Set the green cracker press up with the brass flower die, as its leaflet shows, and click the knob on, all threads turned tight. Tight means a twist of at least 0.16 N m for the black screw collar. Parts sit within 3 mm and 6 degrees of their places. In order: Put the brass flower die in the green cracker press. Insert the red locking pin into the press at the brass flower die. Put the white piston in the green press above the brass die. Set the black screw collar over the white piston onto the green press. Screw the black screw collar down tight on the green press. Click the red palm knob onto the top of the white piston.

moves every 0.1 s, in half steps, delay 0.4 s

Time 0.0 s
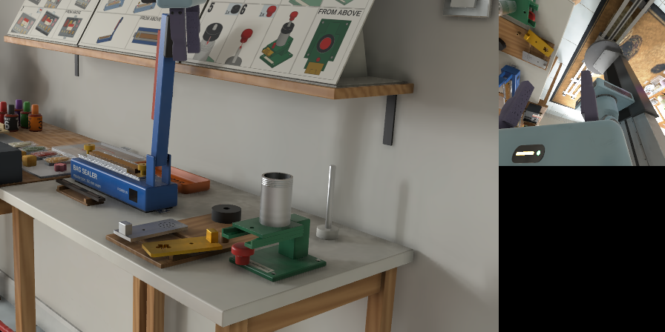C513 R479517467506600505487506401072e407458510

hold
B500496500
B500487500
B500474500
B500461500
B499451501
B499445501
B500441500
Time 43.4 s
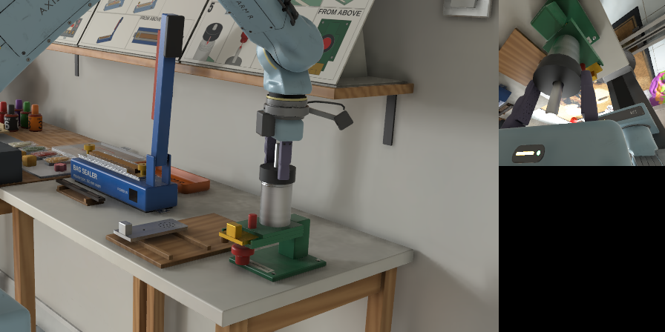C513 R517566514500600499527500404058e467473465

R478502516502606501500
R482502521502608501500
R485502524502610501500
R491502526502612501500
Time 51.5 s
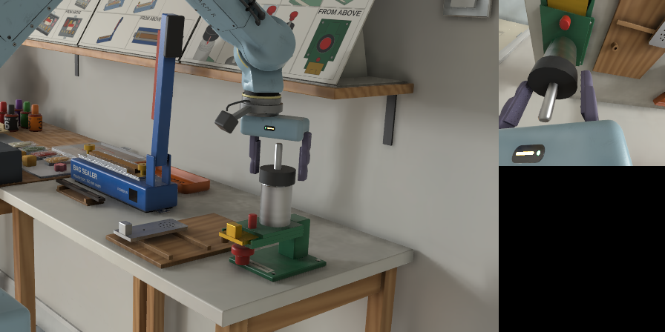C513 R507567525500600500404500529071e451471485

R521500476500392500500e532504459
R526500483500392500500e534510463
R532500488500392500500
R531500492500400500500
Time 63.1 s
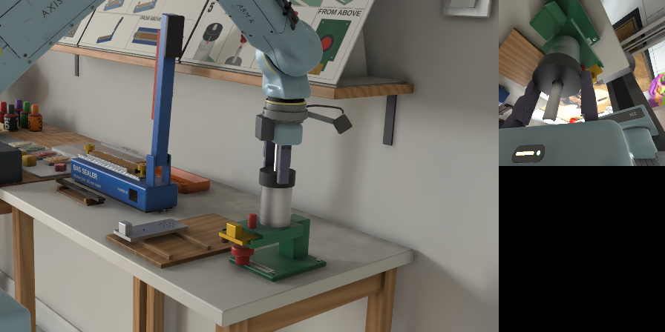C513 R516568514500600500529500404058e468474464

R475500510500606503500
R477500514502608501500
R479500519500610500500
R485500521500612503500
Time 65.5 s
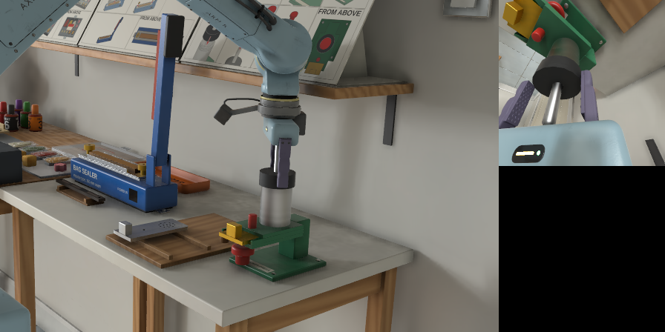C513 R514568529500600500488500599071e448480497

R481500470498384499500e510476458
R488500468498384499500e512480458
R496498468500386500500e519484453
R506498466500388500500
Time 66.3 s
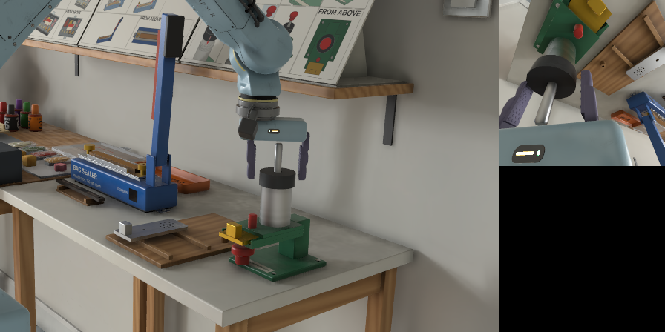C513 R506568521500600499401500484071e453470480

R530500486500394500500
R529500494500400500500
R524500500500416500500
R517500504500438500478
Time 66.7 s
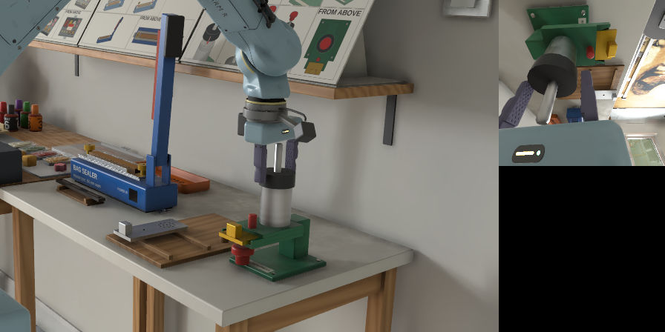C513 R510568515500600500445500416071e460469470

R507502504500470500500
hold
R499500502
hold
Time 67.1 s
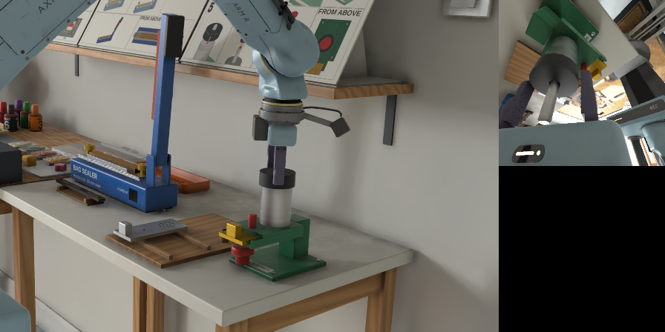C513 R515568513500600500515500401071e467473464

hold
hold
hold
R491500498500538500500
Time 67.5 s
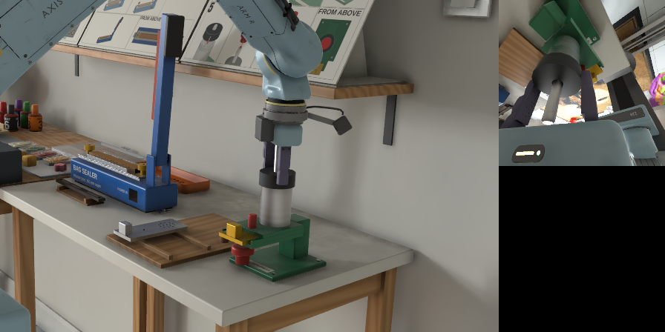C513 R516568514500600500529500404058e469474464

R482500500500576500500e471484525
R476500503500596500500
R475500508500604500500
R475500513499610502500
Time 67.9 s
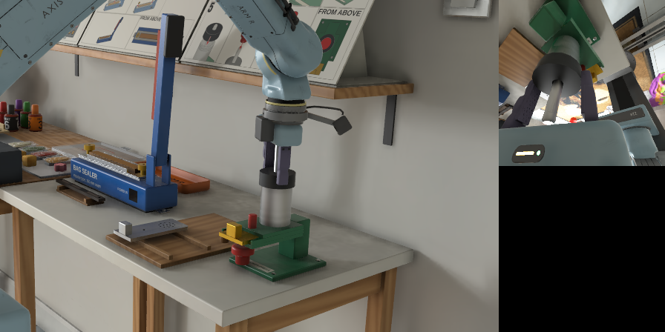C513 R516568514499600500526500403058e469474464

R478500516500610503500
R483500520502610501500
R486500522500610503500
R490500523500608503500
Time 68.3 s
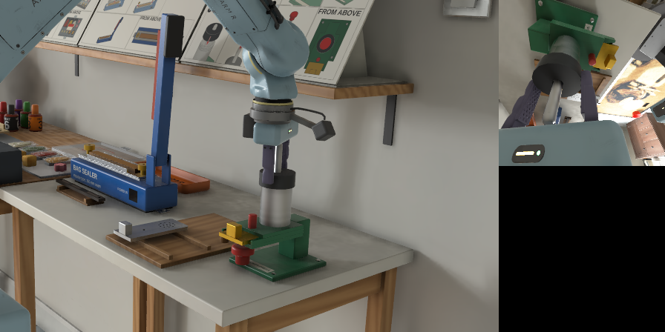C513 R511568515500600500455500411058e462471469

R496502523499608502500
R500502524500610503500
R504502522500612503500
R510502519500612503500
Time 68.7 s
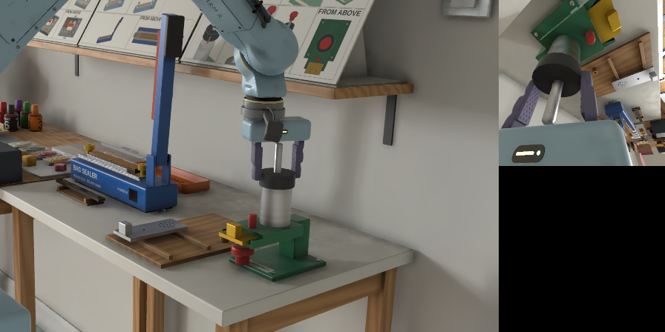C513 R508568520500600500404500473058e455470478

R513502516500608503500e486526546
R515502513500596503500
R515502510500576503500
R509502505502550501500
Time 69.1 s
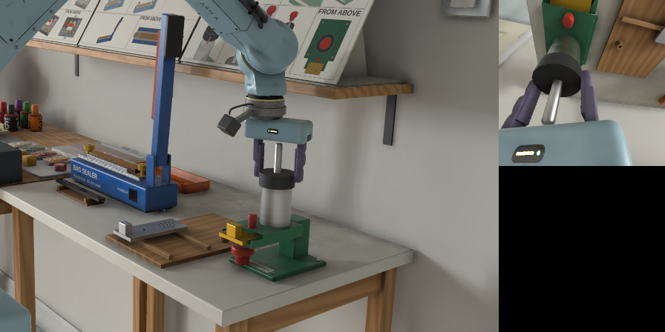C513 R509568526501600500414501550058e451473487

R505502504500532500500
R502502501502522501500
hold
hold
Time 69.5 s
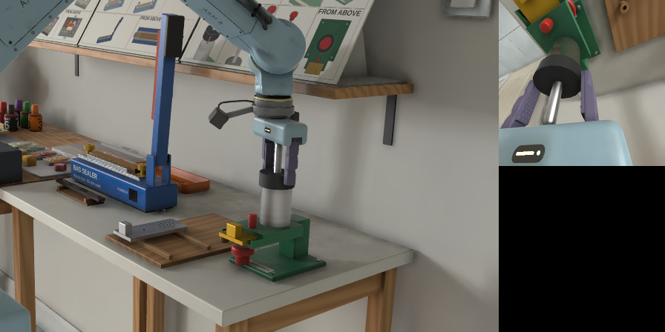C513 R512568528500600499456501590058e449478494

R499502502500506500513
hold
hold
hold
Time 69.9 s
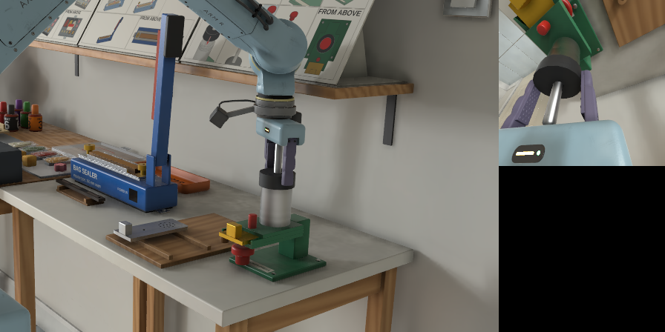C513 R513568529500600500464500593058e449478495

R500496500
R495484503
R485474505
R468472494497492497500
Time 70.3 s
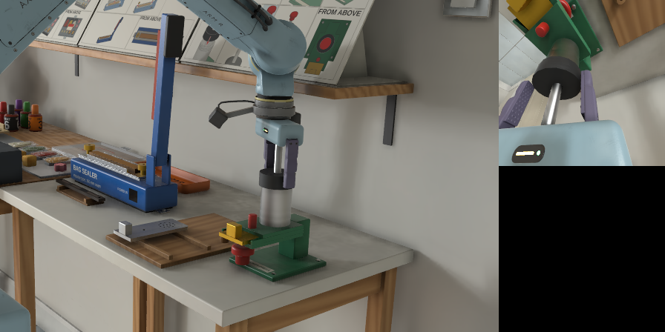C513 R513568529500600500466501594071e448479495

R455480479494480492500
R454488471485462484500
R458494469477446478500
R463500473468436475500
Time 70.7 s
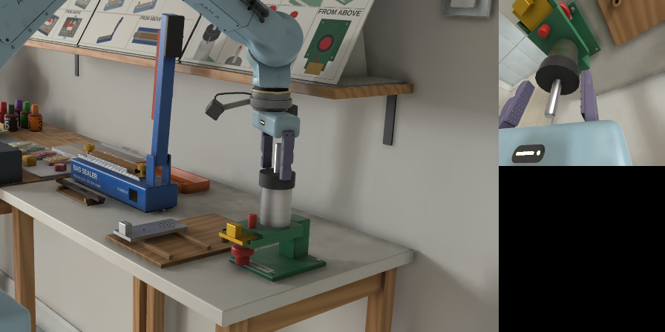C513 R510565529500600499466501594071e447477495

R465502473463432476481
R467512480459432480500
R469518487456434483500
R468526494452436485500e437522549
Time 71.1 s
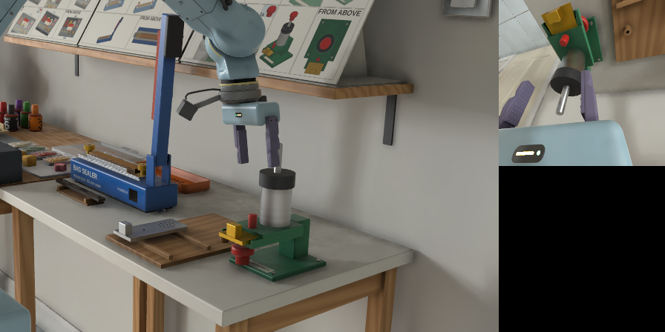C513 R501562523515598489439518577071e436469493

R469532499449438488500e438534557
R472540502446440493500e442546561
R476544503440442496500
R481548507438446499500
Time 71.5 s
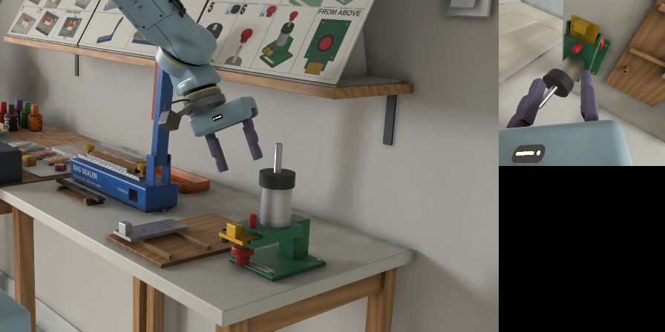C513 R494565519539588473416546528052e423467497

R485554508435450502500
R491558508434456506500
R493558508433460508500
R503558503437466509500
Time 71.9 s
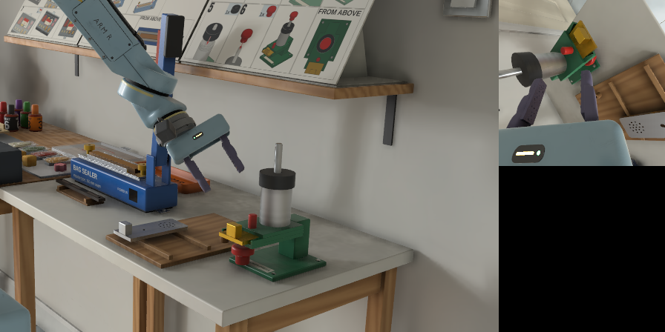C513 R488573519558571461419549468052e410476509

R511552496447474510500
R520540489469486505500
R523526483
R517510486500500500500
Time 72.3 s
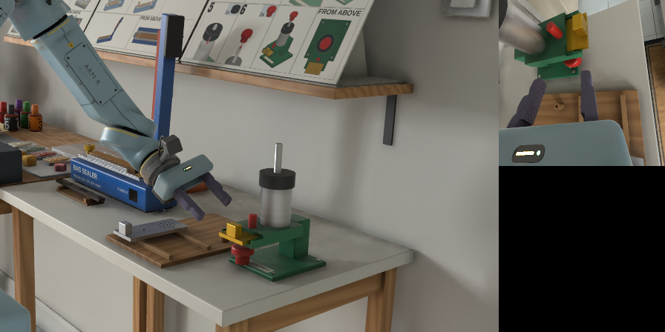C513 R486586521570551451435517426052e403494522

hold
hold
hold
R513506498
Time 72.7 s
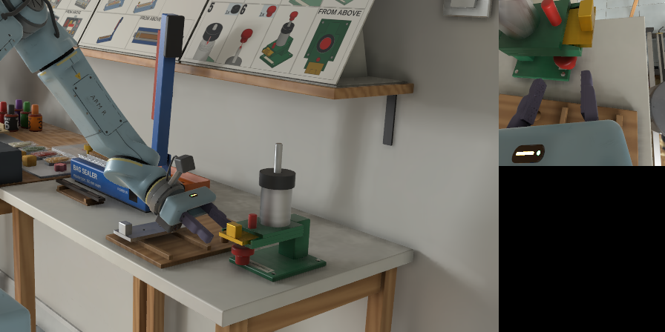C513 R491593519573544447442500419052e405506528

R525510492498502499500
R530512486
R527512484
R526514483
R524514484
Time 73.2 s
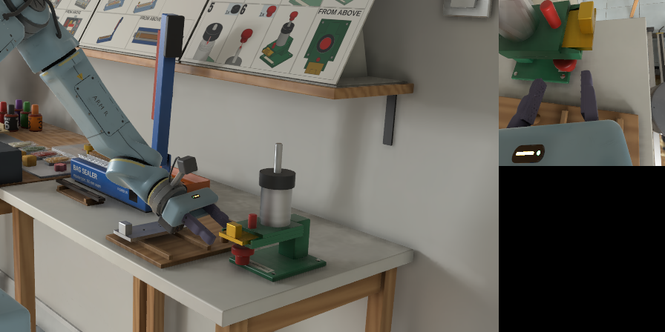C513 R492594518573544448442500419052e406507528

R520510489
R515508495
R510504498
R504502498500500500460
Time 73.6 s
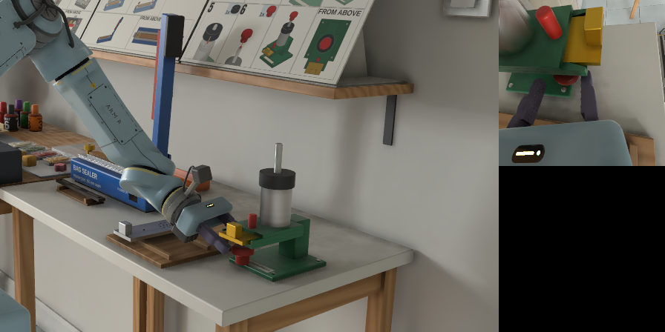C513 R498597515573543447441500419052e411510529

R500500500500500500460
R500500500500500500460
R500500500500500500462
R500500500
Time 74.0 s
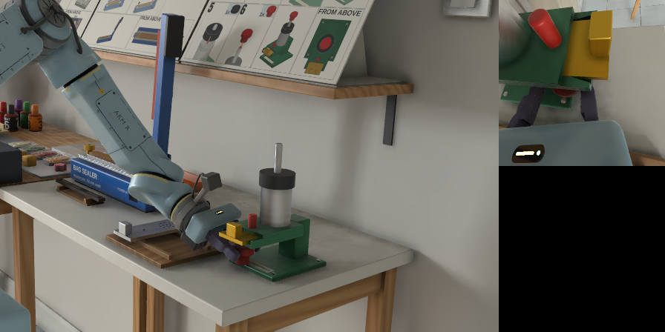C513 R502598514573543447441500419052e414512529

hold
hold
hold
R485492511
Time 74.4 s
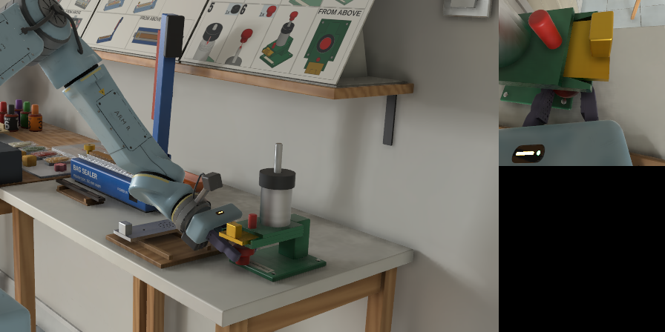C513 R502598513573543447441500419036e414512529

R469484524
R454478535
R453474536
R468450531
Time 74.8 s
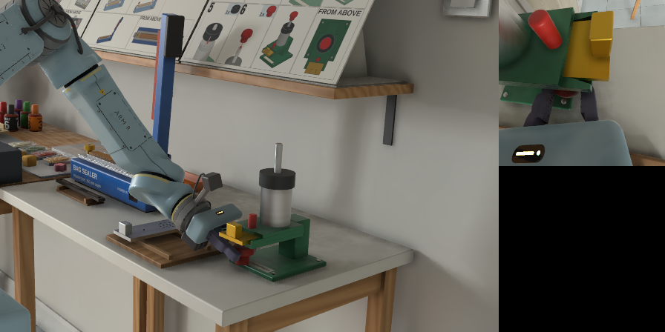C513 R502598513573543447441500419035e414512529

R490422521501500498500
R511398509
R521384503
R532380496
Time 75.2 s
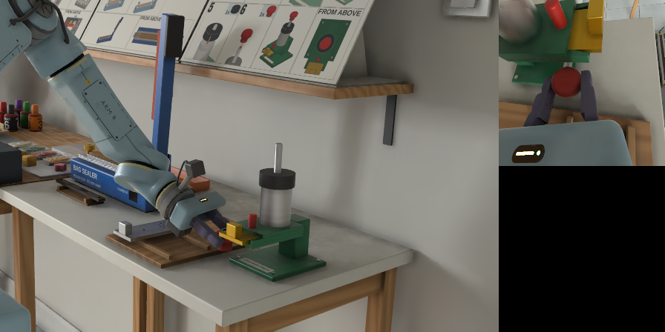C513 R493594520573543447441500419035e408508528

R538384490501500498500e507434456
R550388485501502498500e514444459
R560398486500502500500
R568416485499502502500
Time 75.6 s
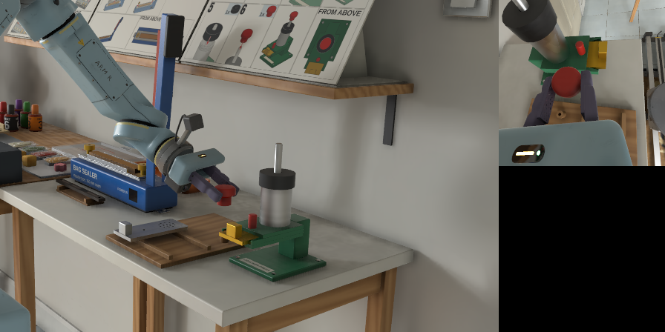C513 R494573523573543447441501419035e406492521

R567440487
R546484492499500502500
R521518497
R506522500
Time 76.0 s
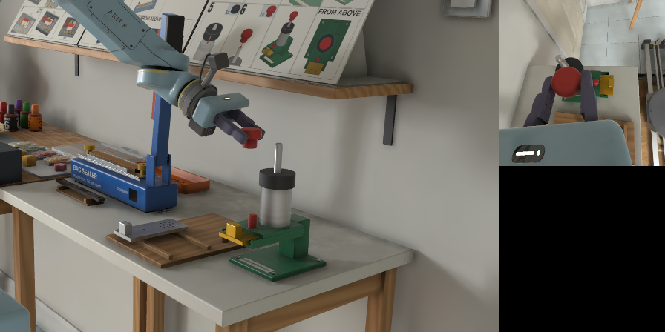C513 R504549520572544446440501420035e410479512

R500508500
hold
hold
R498510496
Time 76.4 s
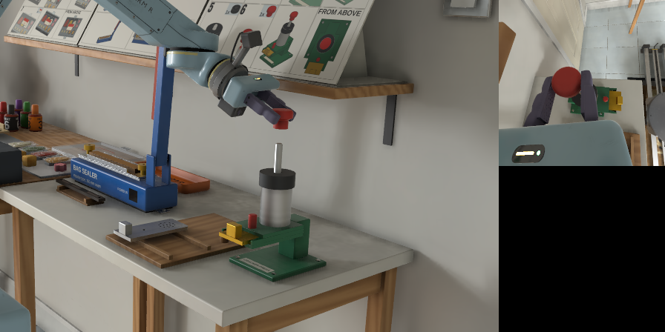C513 R514543518571544446439500420035e417479510

R497520492498500499500
R497526492
R497526497
R500528500
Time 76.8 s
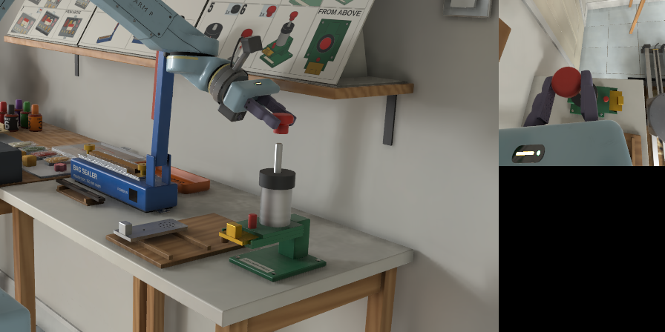C513 R514544518572544446440500420035e417479511

R500528500
R500526500
R500530500
R500530500
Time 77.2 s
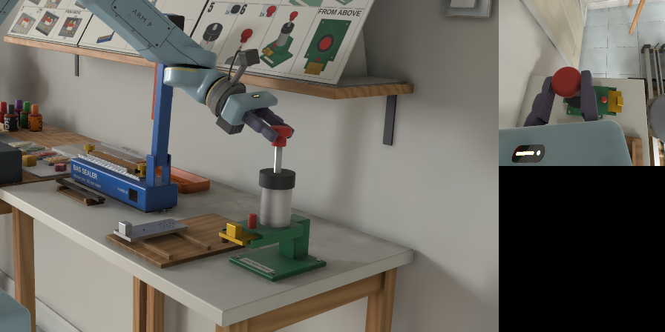C513 R514550517572543445440500420035e417481512

R501530498
hold
hold
R501508498
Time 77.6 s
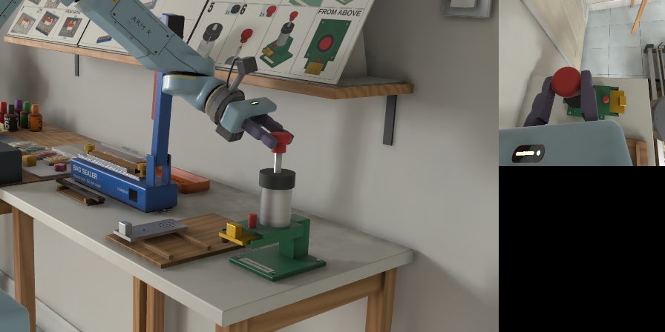C513 R514552517573541446440502420035e417484514

R501484498
R501458498
R498438499
R498440499
R500452500
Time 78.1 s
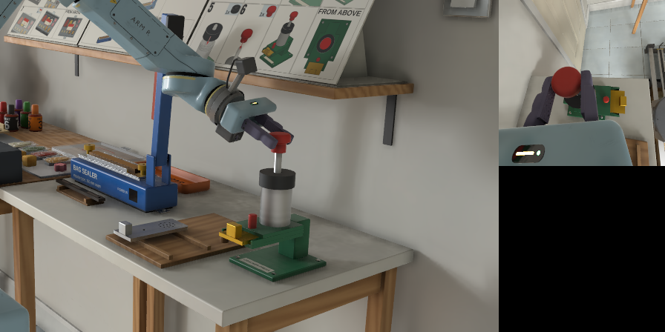C513 R514552517573542446440502420035e417484514

R500472500
hold
R499500502
hold
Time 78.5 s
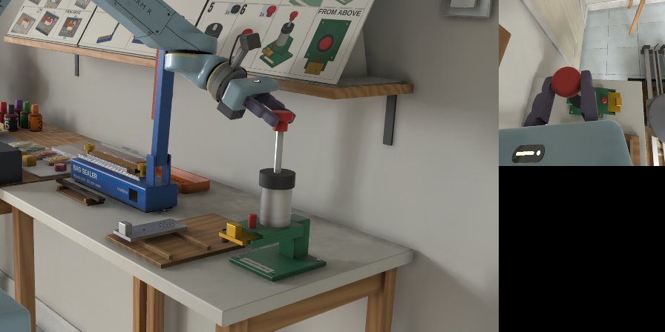C513 R514542517572543446440500420035e416477509

hold
hold
R500514500
R500526500
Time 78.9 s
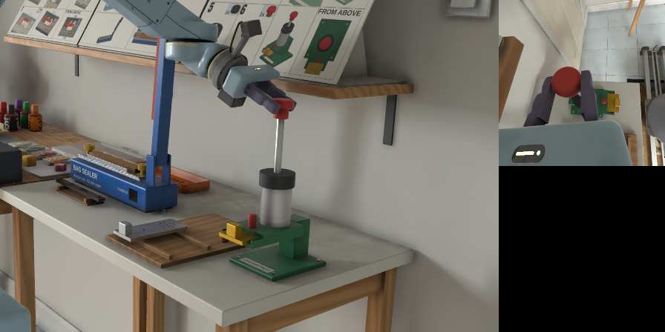C513 R514538517572543445440500420035e416476508

R500532500
R498530499
R498532499
R500532500
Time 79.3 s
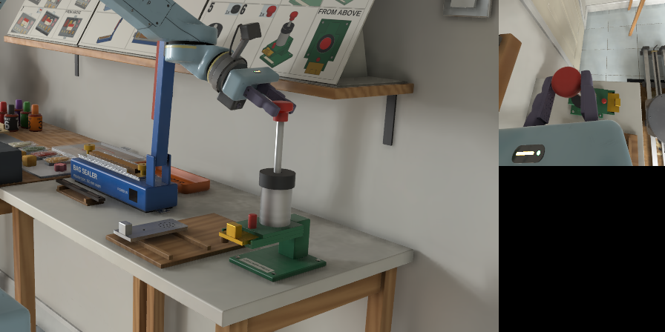C513 R514540517572543445440500420035e416476508

R500530500
R500526500
R500516500
R500506497500500500516
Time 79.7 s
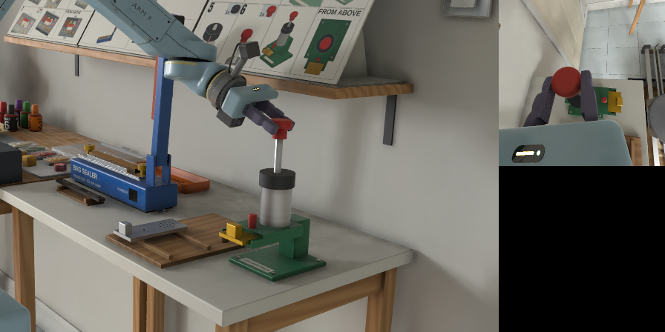C513 R514547517572543445440500420035e417480511

hold
hold
hold
R497498503
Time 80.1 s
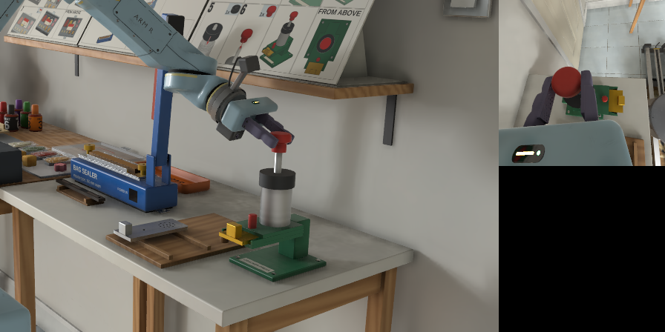C513 R514552517572543445440500420035e418483513

R485492508
R470484514
R453472515
R441464510
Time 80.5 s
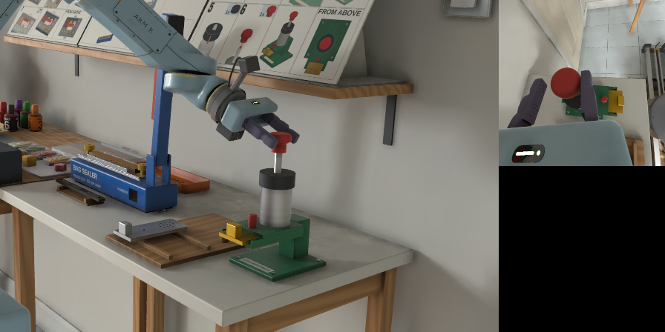C513 R514552517572543445440500420051e418483513

R434456491
R430452468e442450458
R436456458
R446464459
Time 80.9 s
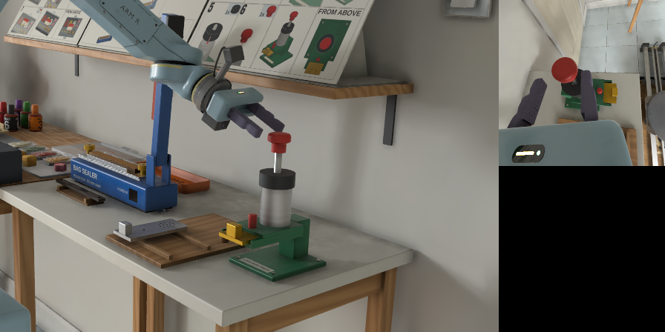C513 R506547519572543446440500420051e413480512

R462472467
R471480478
R485490490
hold
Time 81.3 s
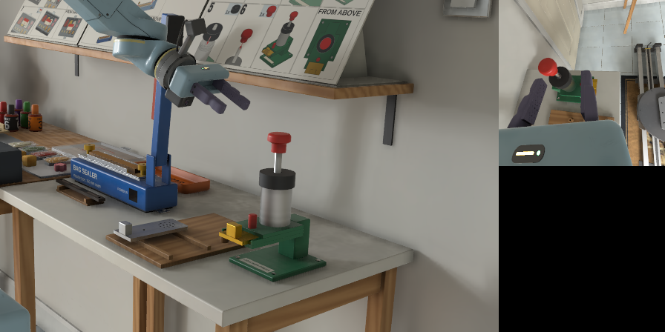C513 R492538513572543446440500420051e401469503

hold
hold
hold
hold
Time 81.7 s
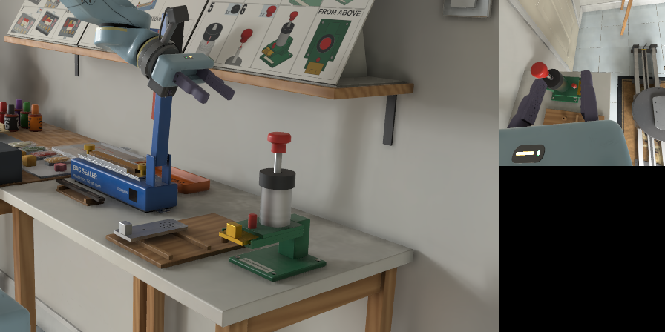C513 R487534508572543446440500420051e397464496

hold
hold
hold
hold
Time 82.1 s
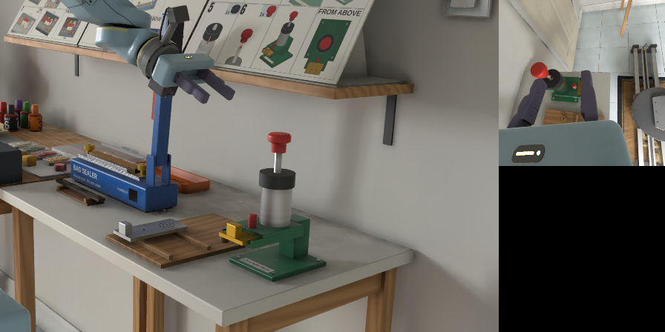C513 R487534509572543445440500420051e397464496

hold
hold
hold
hold
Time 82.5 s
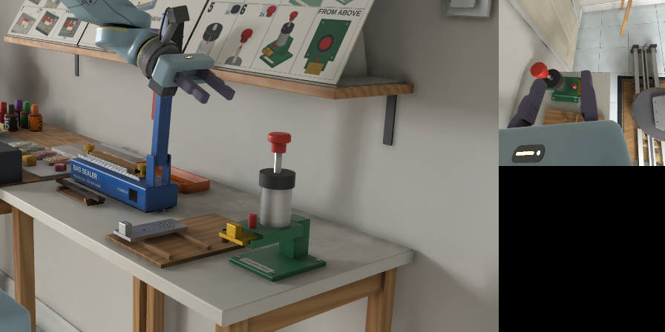C513 R487534509572543445440500420051e397464496

done
